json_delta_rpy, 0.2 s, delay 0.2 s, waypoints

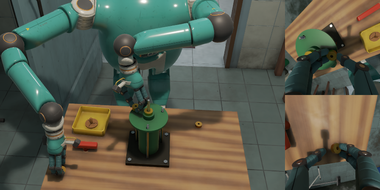R 583 -304 20, 15 -1 -99, 98 -10 15, 33, tips 0 -25 145, 12 25 147, -12 24 147. L 469 -34 203, 10 12 -99, -65 -74 -15, 16, tips 0 17 145, 12 -17 146, -12 -15 146. Base. Camera 1347 -26 1049, -74 1 -67, 3 100 -1

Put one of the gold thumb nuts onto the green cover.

{"right": {"position": {"x": 0.2, "y": 0.1, "z": 0.0}, "grip": 0.25, "thumb": {"thumb_x": 0.0, "thumb_y": 0.1, "thumb_z": 0.3}, "index": {"index_x": 0.0, "index_y": -0.9, "index_z": -0.7}, "middle": {"middle_x": 0.0, "middle_y": 0.5, "middle_z": -0.1}}, "left": {"position": {"x": 1.5, "y": 2.1, "z": -1.0}, "rotation": {"roll": 0.0, "pitch": 0.0, "yaw": -52.6}, "grip": 0.01, "thumb": {"thumb_x": 0.0, "thumb_y": -15.2, "thumb_z": -6.4}, "index": {"index_x": 0.0, "index_y": 12.5, "index_z": -4.9}, "middle": {"middle_x": 0.0, "middle_y": 9.6, "middle_z": -3.3}}, "base": {"forward": 0.1, "left": -0.2, "turn_left": 0.0}}
